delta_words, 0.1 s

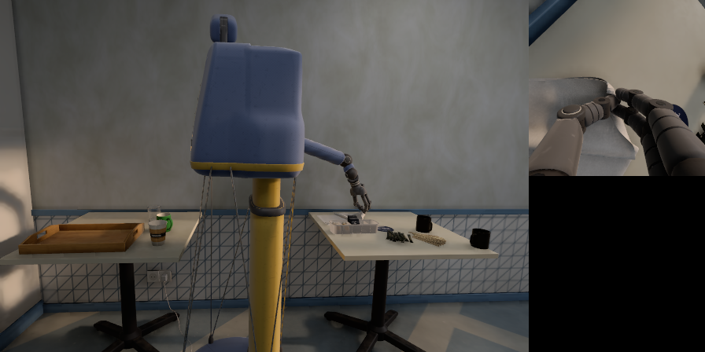R 675 496 1912, 40 92 3, 58 -23 -78, 0, tips 0 -9 177, 15 6 178, -15 3 178. Camera 566, 0 15 99, 100 -2 0

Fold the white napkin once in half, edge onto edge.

R right 35 down 3 near 6 tipaway 4 cw 7 tipright 4t500531481i500475486m500475486
